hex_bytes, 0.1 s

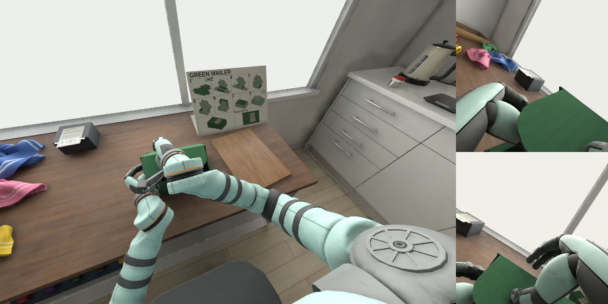R -187 372 294, -45 85 28, -29 -44 85, 42, tips 13 12 104, 18 67 106, 4 67 105. L -254 443 304, 1 24 97, 100 0 -1, 4, tips 13 -29 104, 17 -46 104, 4 -45 104. Base. Head -22 39. Camera 1314, 5 75 66, 100 -7 0

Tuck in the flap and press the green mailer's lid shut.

7FE7F780B80B8057FF7998008008008008008008008008007E98127AE800800800CB57F28468008007A180A80078780A800800800800800
